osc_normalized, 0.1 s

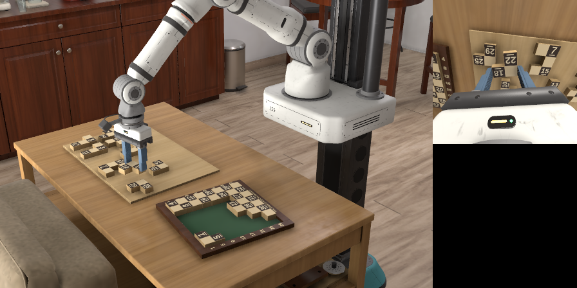R 680 -59 67, 0 0 -100, 18 -98 0, 54. Base. Camera 1389 1277 835, -54 -72 -43, -80 60 -2

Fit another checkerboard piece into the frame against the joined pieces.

[-0.030, 0.100, 0.005, 0.001, -0.001, 0.222, 0.17, 0.000, 0.000, 0.000]
